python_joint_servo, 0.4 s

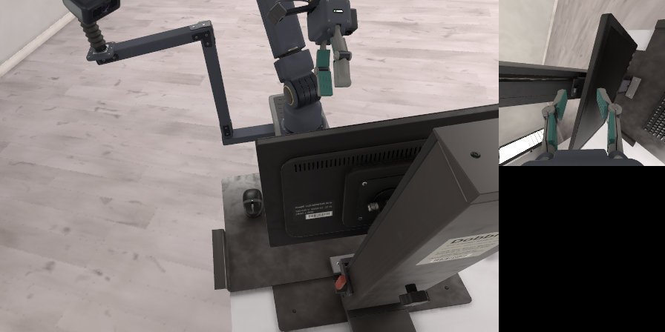R joints -19 -40 -3 118 -22 56 -82, 381 0 585, 76 -7 -65, -64 -25 -72, 52. Camera 881 -149 959, -67 -2 -74, 9 99 -11
arm.servo_j([-0.327, -0.698, -0.050, 2.057, -0.380, 0.980, -1.438])
arm.gripper.move(0.052)

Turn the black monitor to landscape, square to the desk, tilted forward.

arm.servo_j([-0.371, -0.811, -0.104, 2.142, -0.371, 0.890, -1.480])
